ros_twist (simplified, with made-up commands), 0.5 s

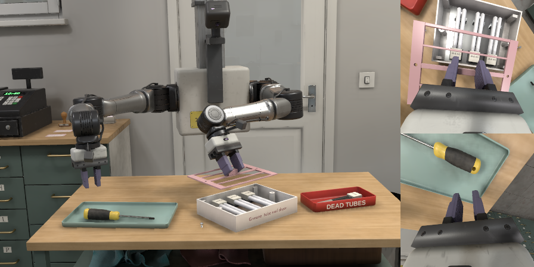R 652 -459 100, 5 2 -100, 29 -96 -1, 23. L 645 -38 111, 54 29 -79, 47 -88 0, 35. Base. Camera 2008 -307 496, -97 12 -19, 13 99 -3

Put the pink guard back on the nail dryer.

right_twist: {linear: {x: -0.010, y: -0.090, z: 0.000}, angular: {x: -0.03, y: 0.08, z: -0.04}}
right_gripper: {position: 0.023}
left_twist: {linear: {x: 0.174, y: 0.041, z: 0.017}, angular: {x: 0.00, y: 0.00, z: 0.00}}
left_gripper: {position: 0.000}
cmd_vel: {linear: {x: 0.000, y: 0.000}, angular: {z: 0.000}}
